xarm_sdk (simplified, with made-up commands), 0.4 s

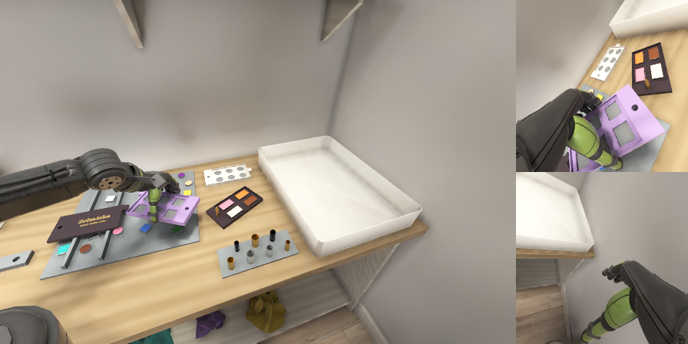R 378 -303 243, 0 0 -100, 100 0 0, 96, tips 15 -12 123, 21 106 124, 4 106 125, -13 107 122, -28 104 102. L 388 441 106, -1 0 -100, -99 -16 1, 91, tips 16 11 123, 21 -95 125, 4 -95 125, -13 -96 122, -27 -89 109. Base. Camera 100 34 546, 73 31 -61, 39 -92 0
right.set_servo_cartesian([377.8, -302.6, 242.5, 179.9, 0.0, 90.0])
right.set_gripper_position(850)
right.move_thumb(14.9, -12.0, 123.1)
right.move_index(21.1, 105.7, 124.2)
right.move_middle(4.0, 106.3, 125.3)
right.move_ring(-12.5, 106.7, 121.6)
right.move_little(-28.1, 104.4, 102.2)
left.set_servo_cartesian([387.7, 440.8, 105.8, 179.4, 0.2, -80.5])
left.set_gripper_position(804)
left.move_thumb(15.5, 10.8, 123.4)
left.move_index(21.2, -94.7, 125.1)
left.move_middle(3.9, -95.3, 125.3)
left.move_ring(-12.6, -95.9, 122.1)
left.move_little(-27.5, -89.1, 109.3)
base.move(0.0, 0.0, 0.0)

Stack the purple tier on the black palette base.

right.set_servo_cartesian([377.9, -302.8, 242.6, 179.9, 0.0, 90.0])
left.set_servo_cartesian([414.9, 414.8, 107.0, 179.2, 0.3, -104.1])
left.set_gripper_position(673)
left.move_thumb(15.5, -30.2, 126.4)
left.move_index(20.9, -70.4, 124.6)
left.move_middle(3.9, -82.3, 124.3)
left.move_ring(-12.5, -92.7, 122.4)
base.move(-0.1, 0.1, 0.0)
